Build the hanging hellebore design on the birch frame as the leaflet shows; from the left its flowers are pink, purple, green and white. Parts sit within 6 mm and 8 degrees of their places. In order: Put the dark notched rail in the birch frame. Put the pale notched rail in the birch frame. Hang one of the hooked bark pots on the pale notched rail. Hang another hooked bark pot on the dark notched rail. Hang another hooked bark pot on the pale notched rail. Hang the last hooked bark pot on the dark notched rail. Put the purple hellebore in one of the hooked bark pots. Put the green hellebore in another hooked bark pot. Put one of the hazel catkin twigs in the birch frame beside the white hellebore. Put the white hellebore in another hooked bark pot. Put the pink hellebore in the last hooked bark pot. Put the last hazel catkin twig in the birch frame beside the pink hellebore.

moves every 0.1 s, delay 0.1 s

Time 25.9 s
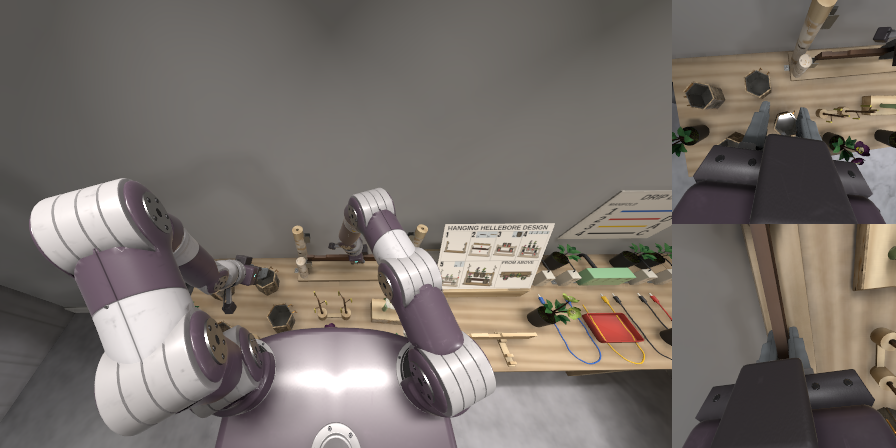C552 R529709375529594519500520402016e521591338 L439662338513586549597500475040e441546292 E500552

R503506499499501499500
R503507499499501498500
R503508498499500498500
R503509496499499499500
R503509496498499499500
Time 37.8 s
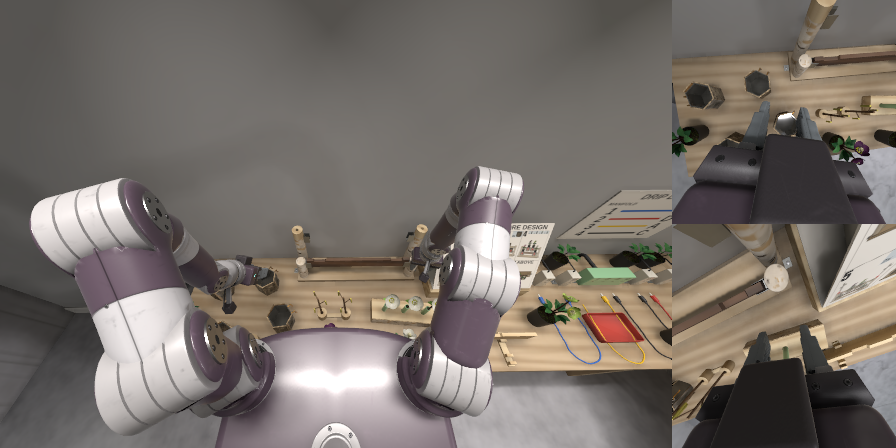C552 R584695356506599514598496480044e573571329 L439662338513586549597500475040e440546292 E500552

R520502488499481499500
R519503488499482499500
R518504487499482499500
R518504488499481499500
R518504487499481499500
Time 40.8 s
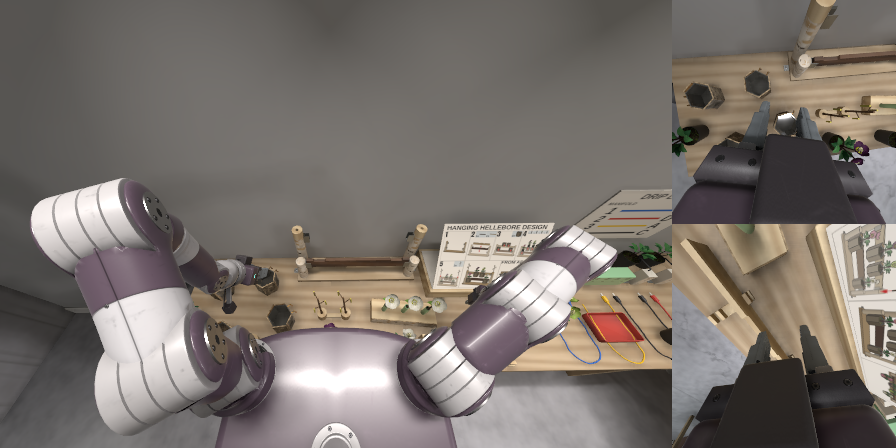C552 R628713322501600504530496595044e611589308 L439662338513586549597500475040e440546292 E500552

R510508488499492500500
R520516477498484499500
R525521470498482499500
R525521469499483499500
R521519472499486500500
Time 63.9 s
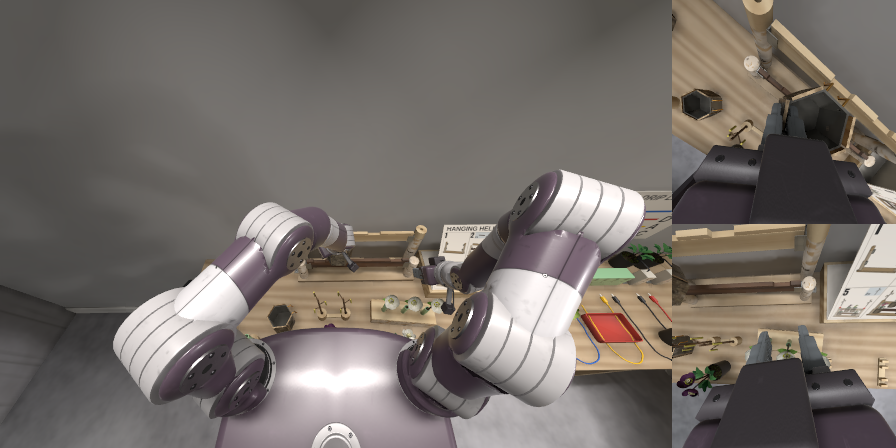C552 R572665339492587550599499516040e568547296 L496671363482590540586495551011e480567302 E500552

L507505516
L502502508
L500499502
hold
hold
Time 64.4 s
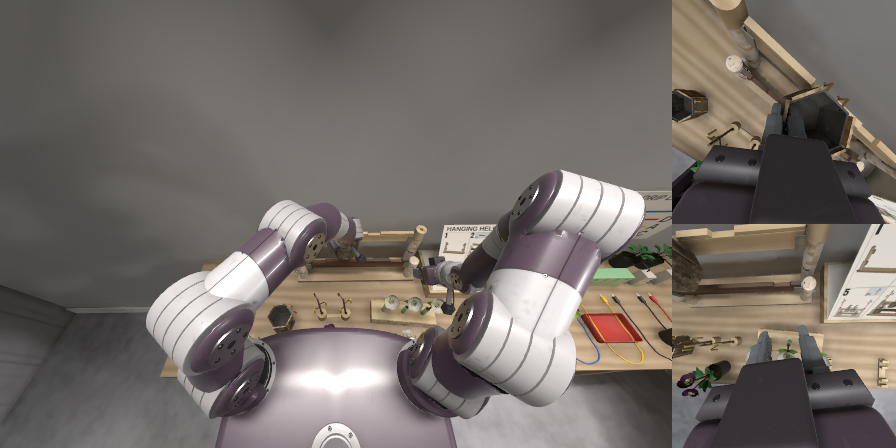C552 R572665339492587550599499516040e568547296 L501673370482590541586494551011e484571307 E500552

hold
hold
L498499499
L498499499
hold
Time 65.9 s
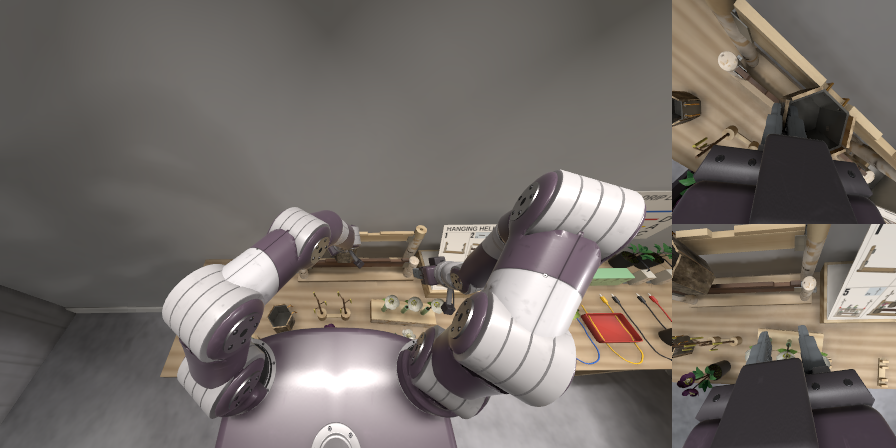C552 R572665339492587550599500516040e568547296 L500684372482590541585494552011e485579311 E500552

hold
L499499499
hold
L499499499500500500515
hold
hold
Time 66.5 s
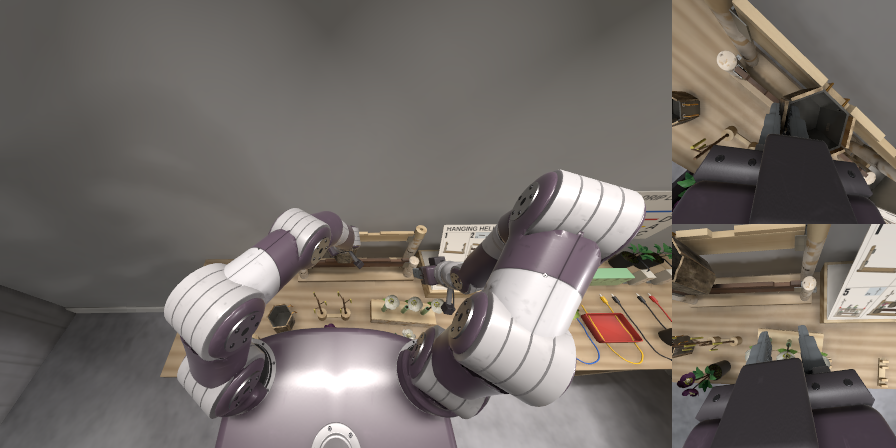C552 R572665339492587550599500516040e568547296 L500684372482590541585494551026e485580311 E500552

hold
R501499499 L500498498
R512498499500499500500 L501492495
R525498499 L502484492
R540498500500498500500 L503480490
R549498501500496500500 L503478489500500500512
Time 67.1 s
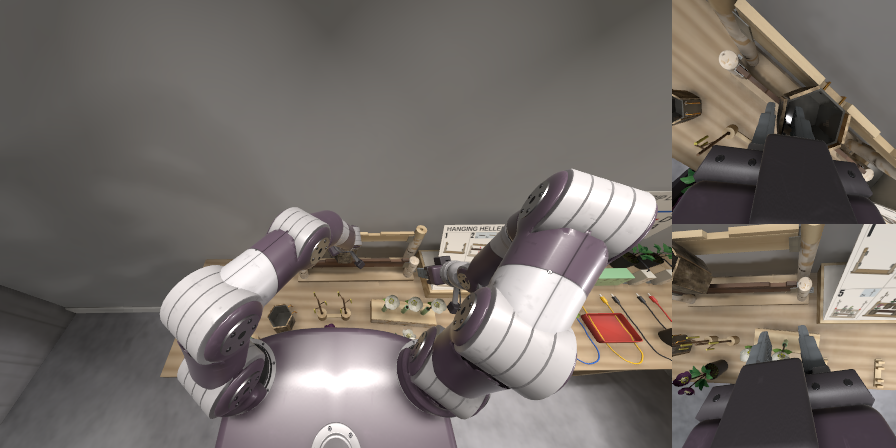C552 R578664339491587549598500518040e573547296 L501681370482590541586493551026e485577309 E500552

R554498501500495499500 L498478491
R554498500501495499500 L489479493499500500500
R553497500501496499500 L472485496498502499500
R553497500500496499500 L456491498497504498500
R551497501500496499500 L447497497496506497500
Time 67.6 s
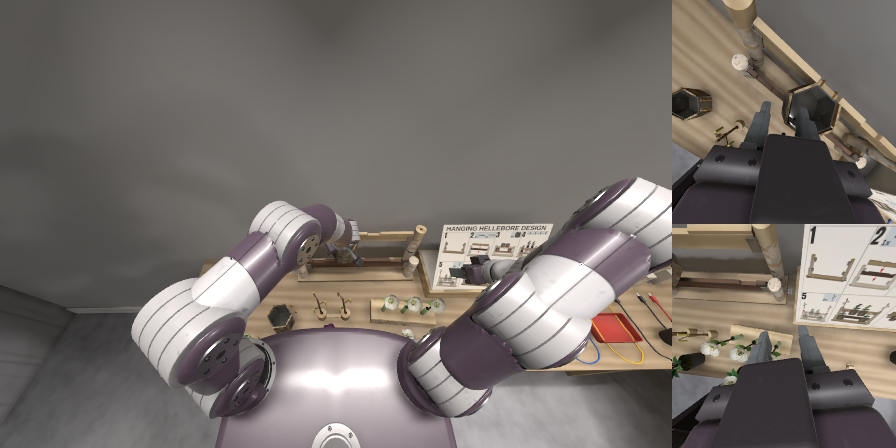C552 R605664339487586549597500526040e590550295 L496671367484590540586493550038e479568305 E500552

R549497501500497499500 L445502495495507497500
R541498500500498499500 L446508493495507497500
R530498500 L448512491495507497500
R515498500501499500500 L449517488495507497500
R504498500 L450522486496507497500
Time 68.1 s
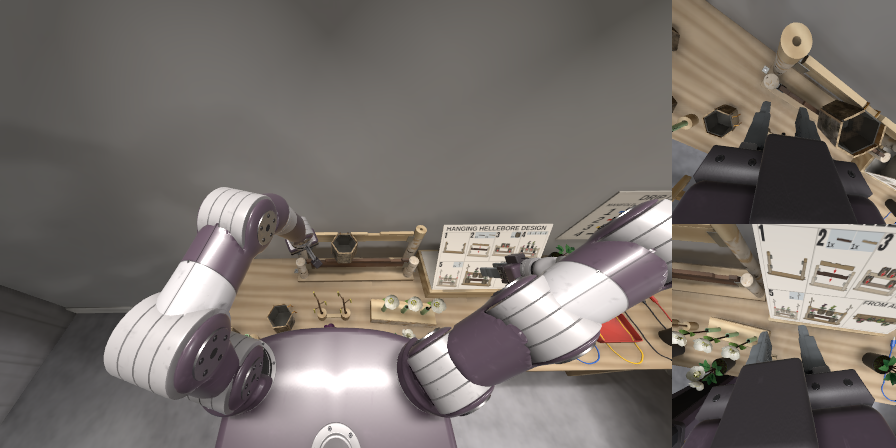C552 R628664339485587547595500531040e601557293 L469674365494594534591491539038e464562308 E500552

R499498500500500499500 L451526485497507498500
L453528483498507498500
R499499499 L456530482498507499500
L459531480499507500500
L461531477500507500500
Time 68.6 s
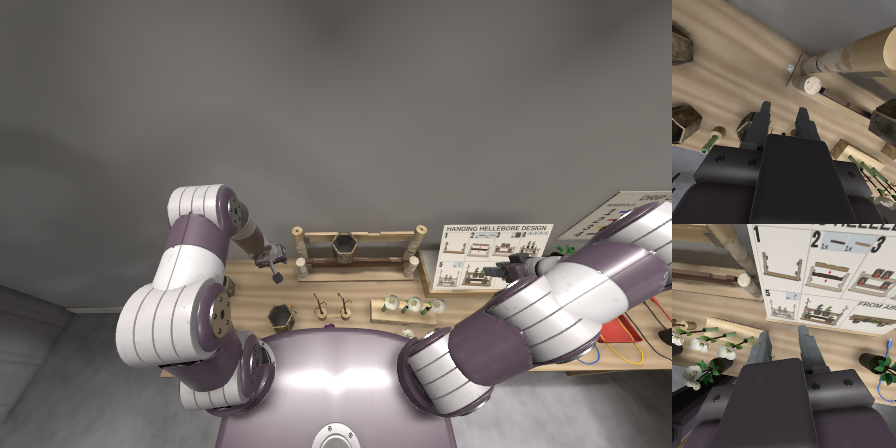C552 R630663339485587547595499532040e602557293 L445688357503596529596489527038e447568315 E500552

L461530474501507501500
Re500500500 L462528469501507502500e474528478
Re500500501 L463525465502507503500e477526472
Re500500501 L465523462503506504500e478523471
L468521459503505504500e476520474
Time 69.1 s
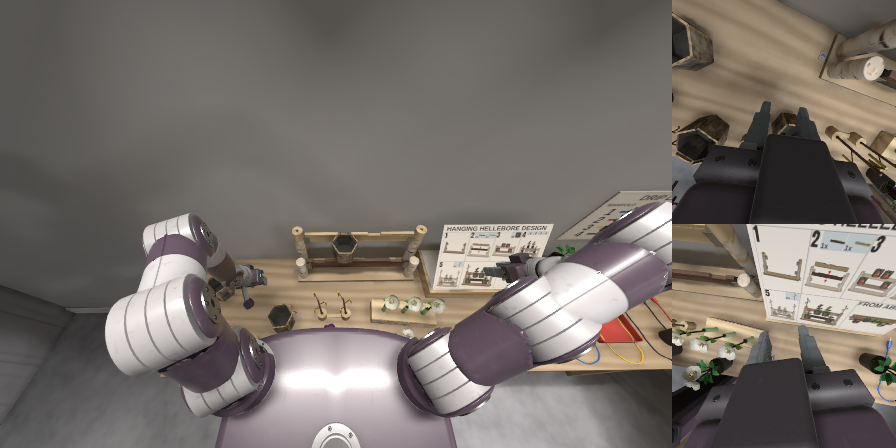C552 R630663339485587547595499532040e602557293 L426703343506595530598490514038e431581308 E500552

Re500501500 L470518457503505504500e476517472
L471516454503505505500e473515472
L473514452503504505500e471513470
L476513451502503505500e470512467
L479511451502503504500e470510463
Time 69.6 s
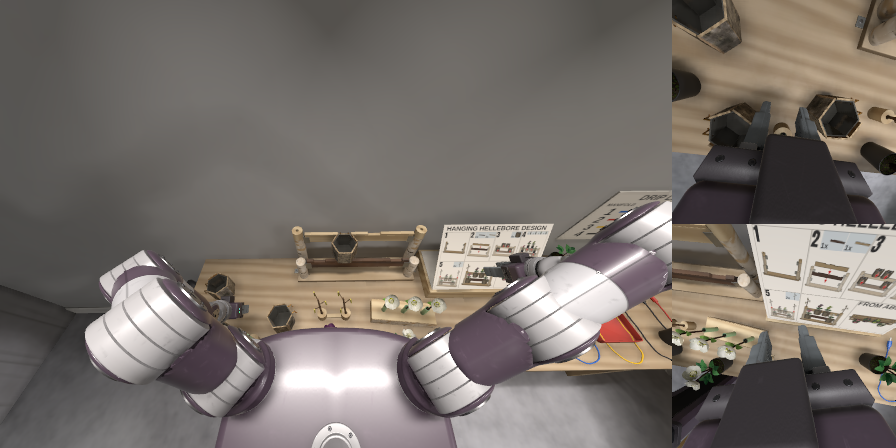C552 R630663339485587547595499532040e602557293 L410712320503593536600495504038e416590294 E500552

L482509453501503503500e471509463
L485506460500502502500e478506467
L489504470500501502500e487504474
L494503483
hold
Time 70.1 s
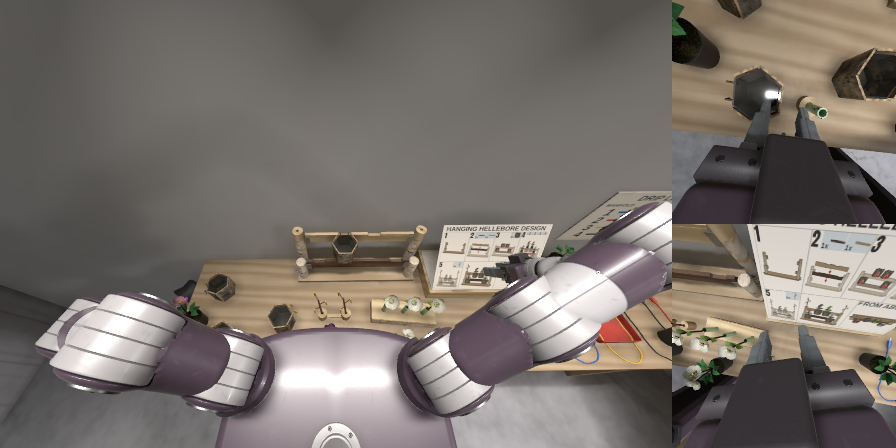C552 R630664339485587547595499532040e603557293 L402717299501592539600500499038e403595276 E500552

hold
L499499501499500500500
L499500500
R499499499
L499501500
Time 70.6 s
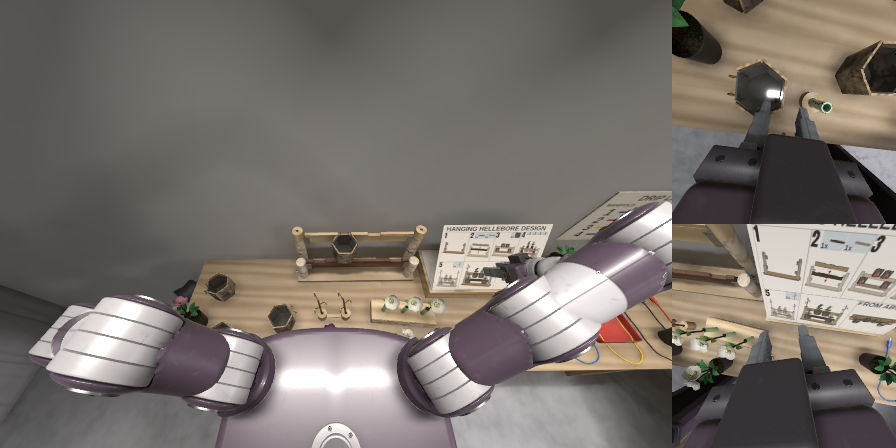C552 R630664339485587547595499532040e603557293 L401717297500592538600500499038e403595275 E500552

L499508504500501500500
L498517507
L498523510499502500500
L498524510
L499523510
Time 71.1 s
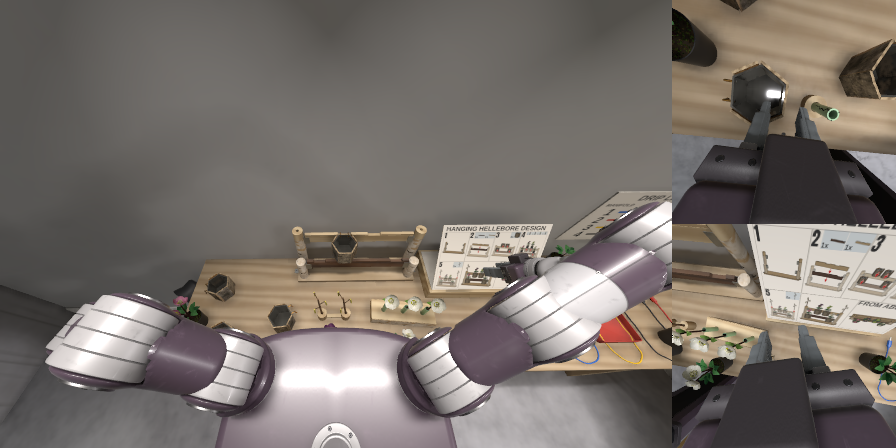C552 R629664339485587547595499532040e603557293 L401724300501593538600500497038e402601278 E500552

L500521508
L500517506
L500513505
L500507503
hold
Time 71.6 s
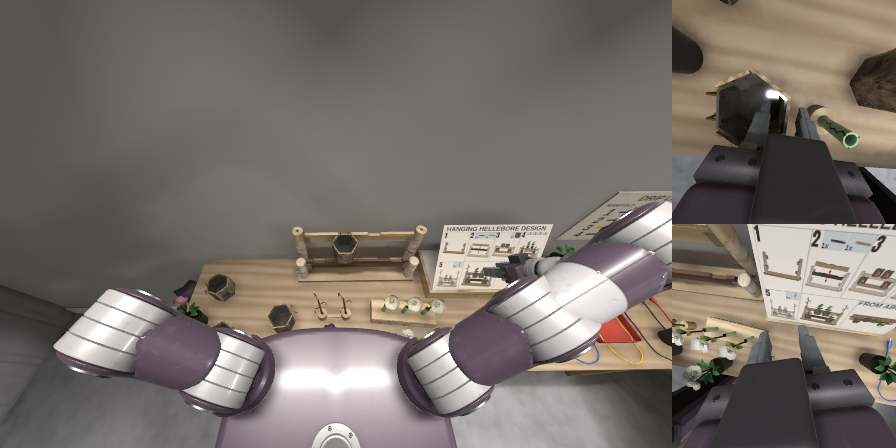C552 R630664339485587547595499532040e603557293 L401734305501593537600500497038e402611282 E500552

hold
hold
L500500499
L500500499500500500462
L500500500
hold
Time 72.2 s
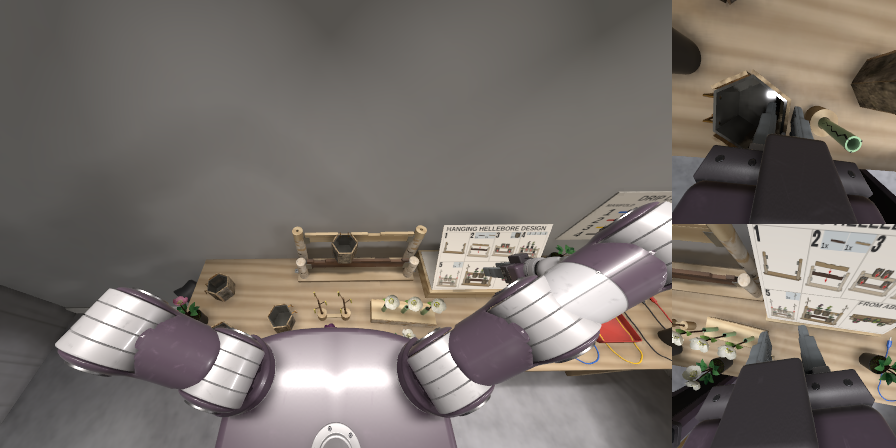C552 R630664339485587547595499532040e603557293 L401735305501593537600500497011e402612282 E500552

hold
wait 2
L500487499
L500475501
L501467507500501500500
L503464516501502500500
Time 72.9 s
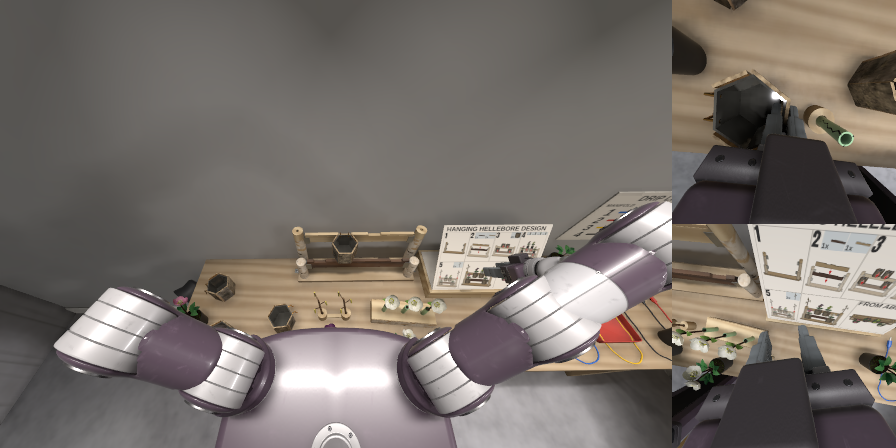C552 R630664339485587547595499532040e603557293 L401730305501593537600500497011e403607283 E500552

L506464529501504501500
L508465540501505501500
L511466544501506502500
L513465545502506502500
L517465543502507503500
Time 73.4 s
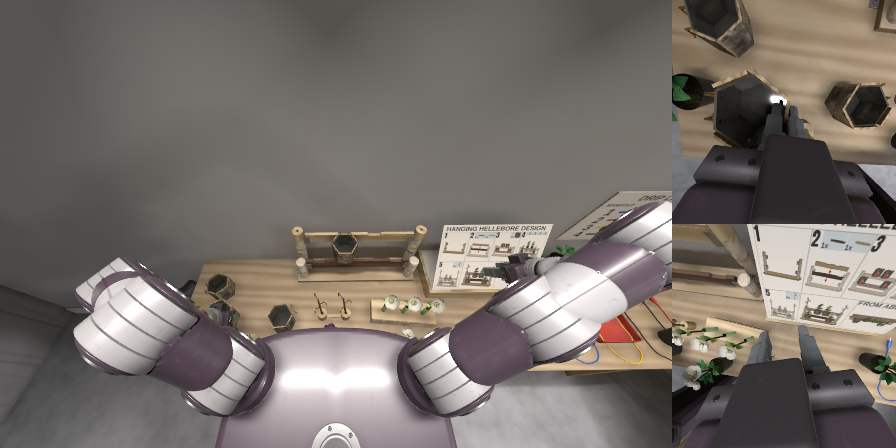C552 R630664339485587547595499532040e603557293 L404712320500593537600503491011e410590294 E500552

L519464542502507503500
L522464540502508504500
L524464538503509504500
L528464535503510504500
L532465532502510505500
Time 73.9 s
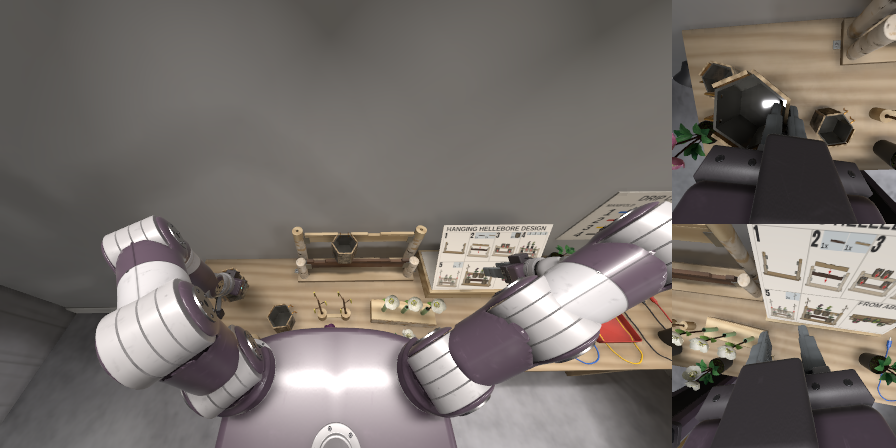C552 R629664339485587547595499532040e602557293 L415694342499592540597511478011e426574304 E500552

L536465528501511505500
L540466524501511505500
L544468519501512505500
L546470514501512504500
L549472509501513504500
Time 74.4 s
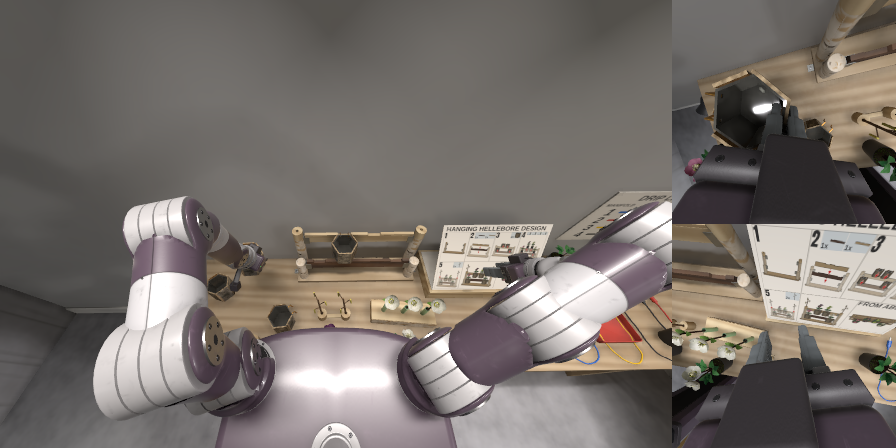C552 R629664339485587547595499532040e602557293 L434676356497591541590520461011e444562302 E500552

L551474505500513503500
L552477499499513503500
L553479496499513502500
L554481492498513502500
L555483488498512501500
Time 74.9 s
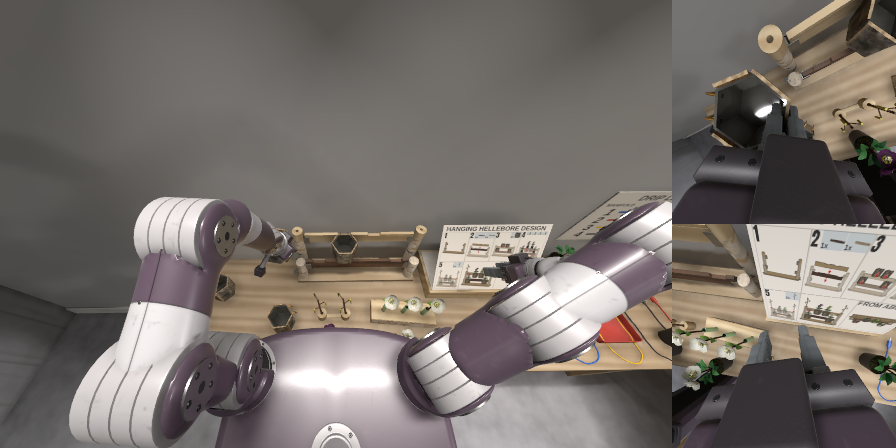C552 R629664339485587547595499532040e602557293 L461663358500591541578526443011e457554295 E500552

Re499500500 L555486485498511501500e521486496
Re498500500 L555487484498511500500e521487498
L554489483497511500500e520491498
Re500500500 L555491483497511499500e521494499
L556494483497512499500
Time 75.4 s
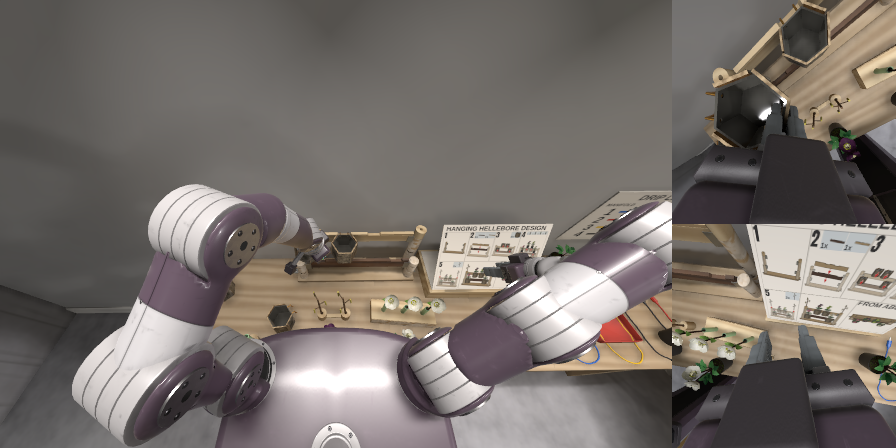C552 R629664339485587547595499532040e602557293 L489656351505593538564526428011e467548292 E500552

L557496484497512498500
L557499485497513498500
L557502486497513498500
L556507487496514497500
L556512488496514496500
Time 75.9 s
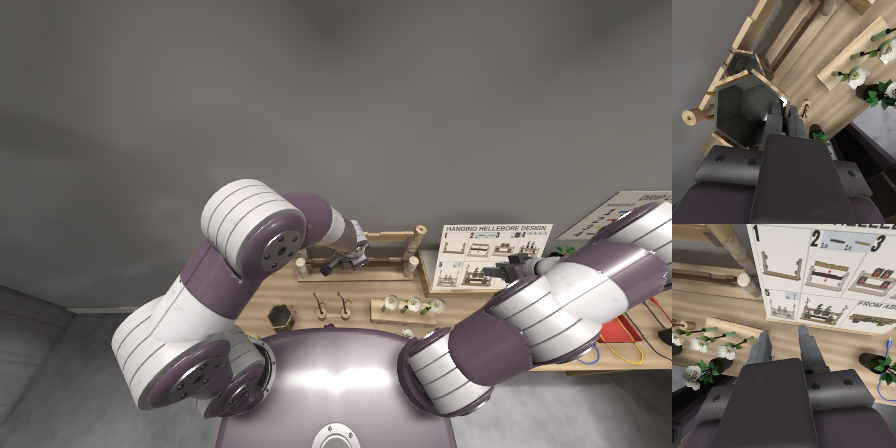C552 R629664339485587547595499532040e602557293 L519655344513594531548521415011e480548293 E500552

L555518491496515495500
L553523493497515495500
L549529496497514495500
L544535498497514494500
L538540501497513494500
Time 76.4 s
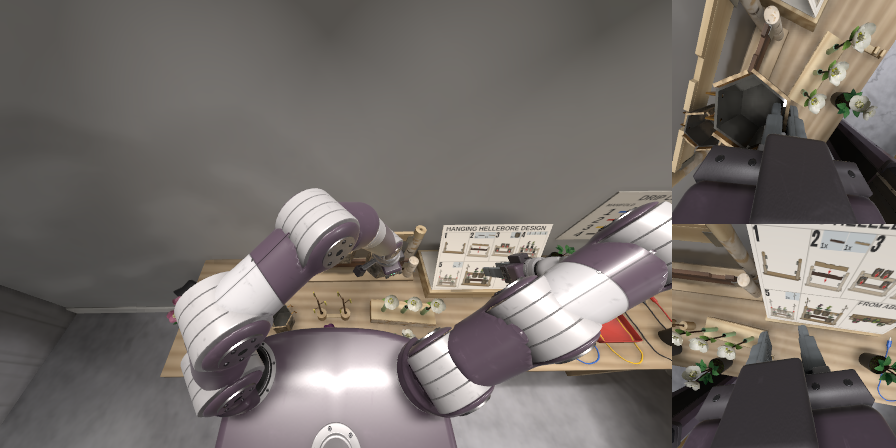C552 R629664339485587547595499532040e601557293 L547666340525595519526513404011e496559300 E500552

L533544504498512494500
L527547507499510495500
L523548509500509495500
L517545511500507496500
L511538514500505497500
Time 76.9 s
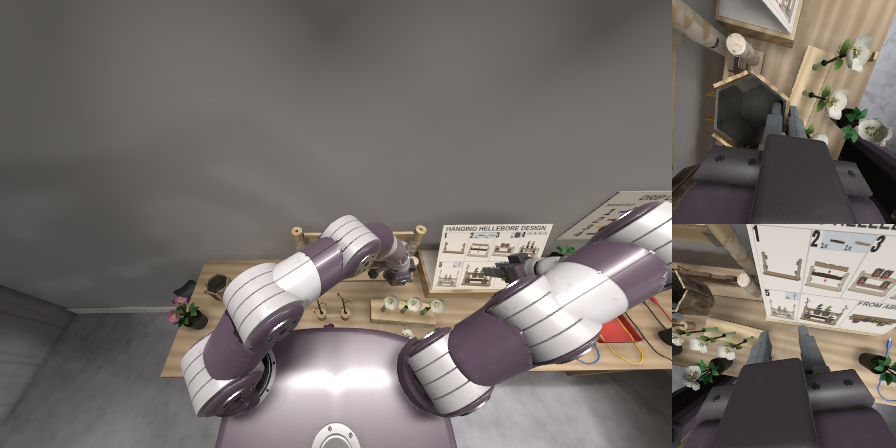C552 R629664339485587547595499532040e601557293 L564689343535593509507507400011e507584309 E500552

L505528517501503498500
L502517517
L500507511
hold
hold
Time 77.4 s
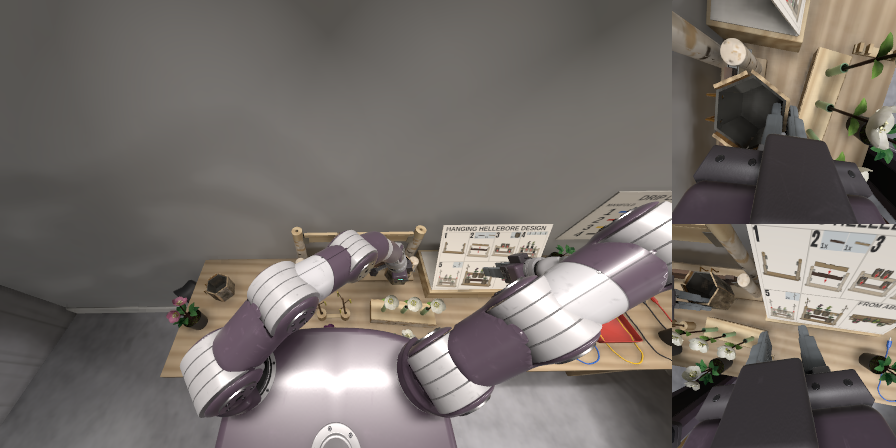C552 R629664339485587547595499532040e601557292 L567703351538592507502507400011e508600314 E500552

hold
hold
hold
L499503501500500499500
L499507502501499498500
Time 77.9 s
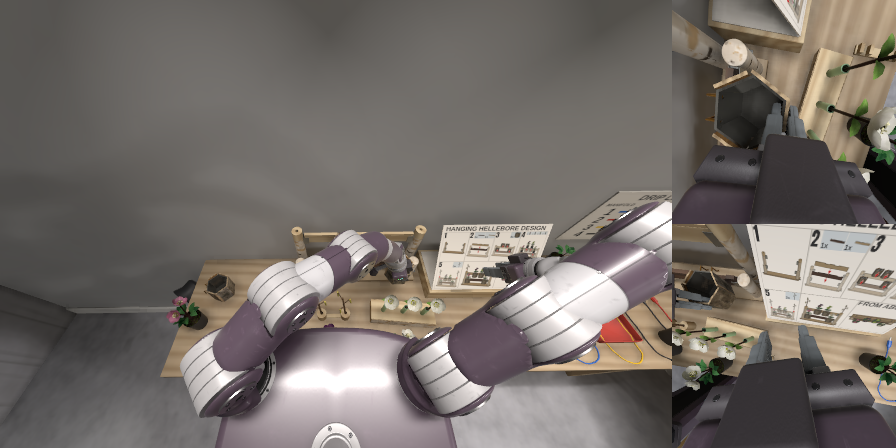C552 R629664339485587547595499532040e601557293 L567703351538592508502507400011e508600314 E500552

L499511501501499498500
L499513501
L499515500
L499514500
L499511500
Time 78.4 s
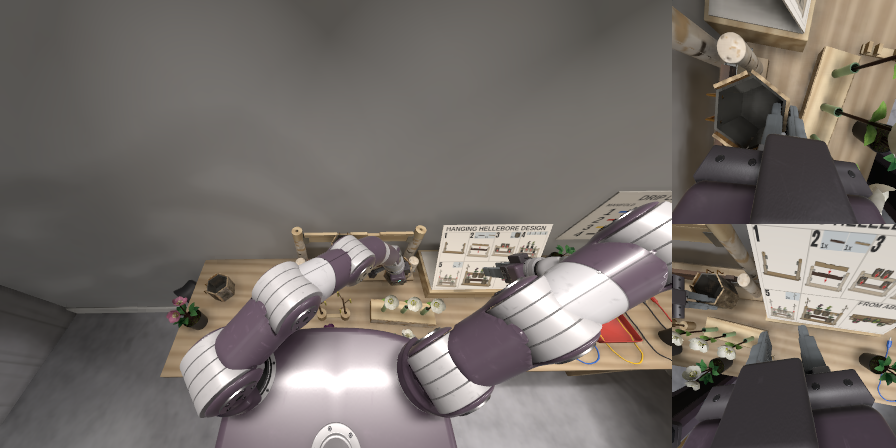C552 R629664339485587547595499532040e601557293 L568709352539592508503508400011e508607315 E500552

L499509499
L499507499
L498506499
hold
hold
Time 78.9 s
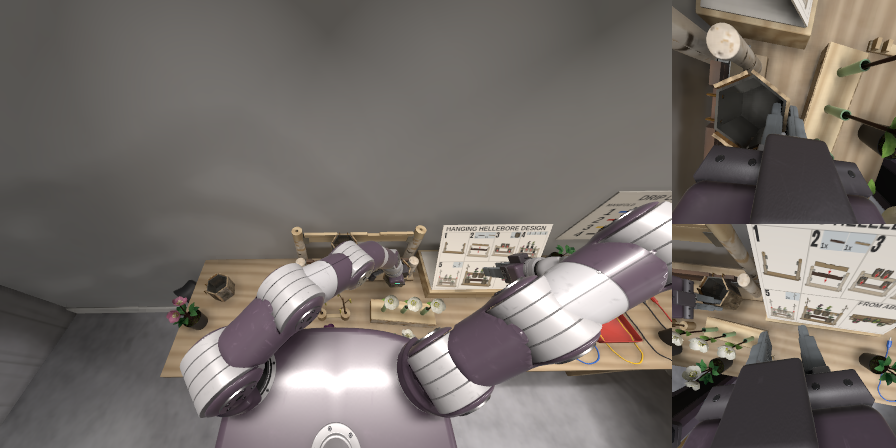C552 R629664339485587547595499532040e601557293 L568715352539591508503508400011e508612315 E500552

L499499499
hold
L499499499500500500515
hold
hold
hold
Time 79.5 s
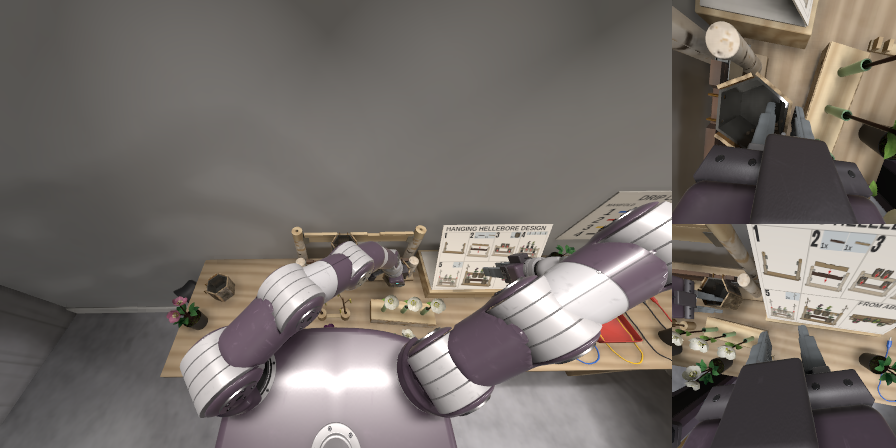C552 R629664339485587547595499532040e601557293 L568715352539592508503508400026e508612315 E500552

L498498498
L495491498
L492484498
L490479498
L488477496499500500512
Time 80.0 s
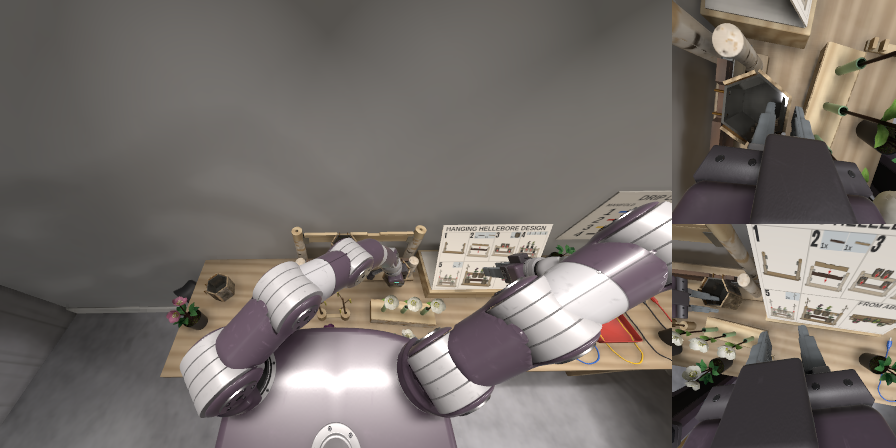C552 R629664339485587547595499532040e601557293 L566711352540591509503508400026e507609315 E500552

L479473495498497501500
L469471494497494502500
L458473493495489504500
L452477493493485505500
L451482493492484506500
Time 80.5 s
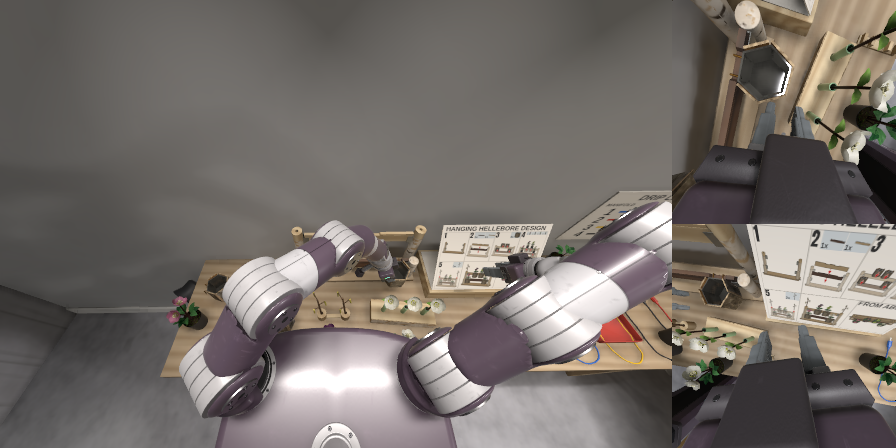C552 R629664339485587547595499532040e601557293 L551698350536593508515503401033e501592314 E500552

L453487494492483507500
L456490495492483508500
L458492496493483508500
L459494497494483507500
L459496497494482507500
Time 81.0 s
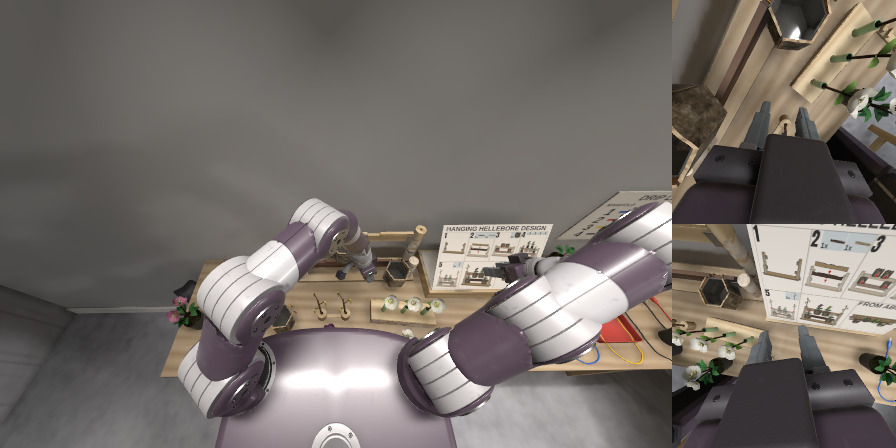C552 R629664339485587547595499532040e601557293 L529692348523597505544494410038e493578315 E500552

L460499498495482507500
L461500498495482508500
L463502499496482508500
L463503500496482507500
L463505500497482507500
